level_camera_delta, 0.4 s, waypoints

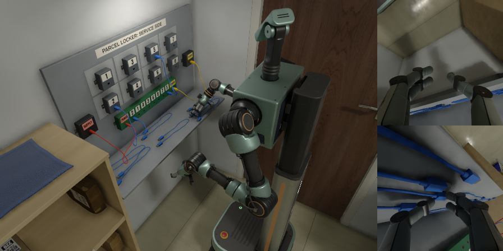R -27 1009 1391, -66 69 -27, 12 -26 -96, 20, tips 0 -19 145, 12 19 146, -12 19 146. L -102 1046 906, -40 82 41, -87 -20 -45, 26, tips 0 22 145, 12 -22 147, -12 -21 146. Base. Camera 1849, -3 62 78, 100 5 0

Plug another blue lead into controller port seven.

R501505500500500499480t500521490i500483493m500483493 L500500500500500500500t500500500i500500500m500500500 B500500500
